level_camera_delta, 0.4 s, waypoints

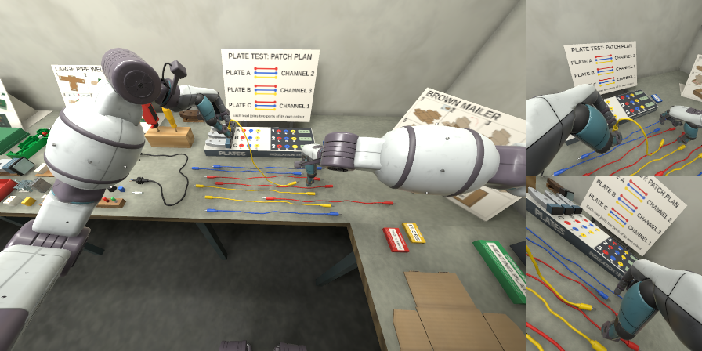R 167 517 434, 3 100 2, -5 -2 100, 42, tips 22 14 154, 22 100 155, 9 54 93. L -109 330 452, 50 85 -13, -17 -5 -98, 0, tips 23 -44 153, 25 -69 154, 9 -55 79. Base. Camera 1352, 0 78 63, 100 0 0

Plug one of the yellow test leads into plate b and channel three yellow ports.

R507496504497494501480t500515500i501486500m500500500 L528472504500500500500t504484495i502513495m500500500
